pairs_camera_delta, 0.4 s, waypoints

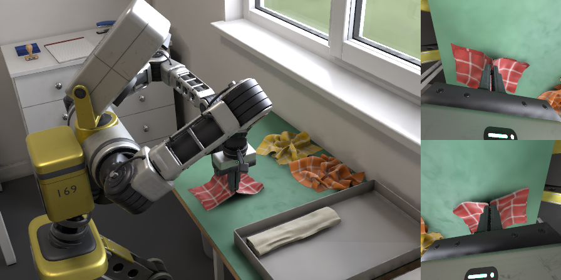R 66 131 1412, 0 81 59, -90 26 -35, 3. L 27 92 1482, 10 91 41, 90 -25 35, 5. Base. Camera 875, -5 -86 -50

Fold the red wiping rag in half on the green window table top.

R: position x=-2 y=-34 z=-20 rotation rx=+0.1 ry=-0.2 rz=+0.3 grip=-3 | L: position x=-2 y=-34 z=-19 rotation rx=-0.2 ry=+0.0 rz=-0.1 grip=-5 | base forward=+0 left=+0 turn_left=+0.0
